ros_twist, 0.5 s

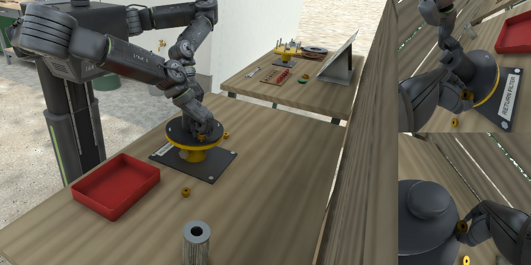R 564 -55 139, -1 -1 -100, 96 28 -1, 11, tips 12 24 104, 12 58 105, 5 36 57, -8 34 51, -17 33 46. L 449 61 139, -2 1 -100, -85 53 2, 11, tips 12 -24 104, 13 -57 105, 6 -37 57, -8 -33 51, -17 -33 46. Base. Camera 906 -681 572, -42 75 -51, 86 51 4

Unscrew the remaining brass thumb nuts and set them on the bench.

right_twist: {linear: {x: 0.002, y: 0.000, z: 0.001}, angular: {x: 0.01, y: 0.00, z: 1.57}}
right_gripper: {position: 0.000}
right_thumb: {thumb_x: 0.000, thumb_y: 0.007, thumb_z: -0.002}
right_index: {index_x: 0.002, index_y: -0.010, index_z: -0.003}
right_middle: {middle_x: 0.000, middle_y: 0.000, middle_z: -0.005}
right_ring: {ring_x: 0.000, ring_y: 0.002, ring_z: -0.006}
right_little: {little_x: -0.001, little_y: 0.001, little_z: -0.006}
left_twist: {linear: {x: 0.000, y: 0.000, z: 0.000}, angular: {x: 0.00, y: 0.01, z: 1.57}}
left_gripper: {position: 0.000}
left_thumb: {thumb_x: 0.000, thumb_y: 0.000, thumb_z: 0.000}
left_index: {index_x: 0.000, index_y: 0.000, index_z: 0.000}
left_middle: {middle_x: 0.000, middle_y: -0.001, middle_z: -0.005}
left_ring: {ring_x: 0.000, ring_y: -0.002, ring_z: -0.006}
left_little: {little_x: -0.001, little_y: -0.001, little_z: -0.005}
cmd_vel: {linear: {x: 0.000, y: 0.000}, angular: {z: 0.000}}
